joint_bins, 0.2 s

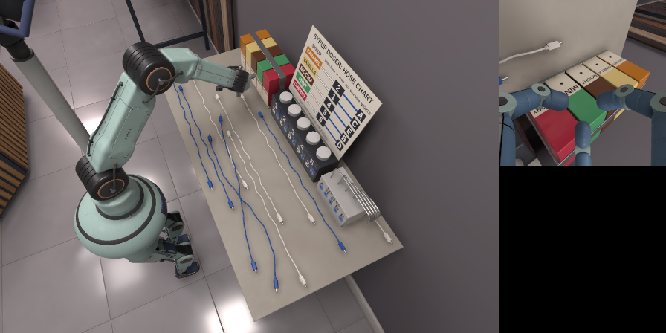R joints -16 34 96 -109 -32 83, 590 308 194, 33 64 -69, 44 55 71, 32, tips 0 -24 132, 21 12 133, -21 12 133. Torso joints 318. Base. Camera 246 -564 1086, 20 45 -87, 91 -40 -1

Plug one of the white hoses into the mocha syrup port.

127 132 121 109 113 178 58 128 128 128 128 128 128 128 128 128 128 128 128 128
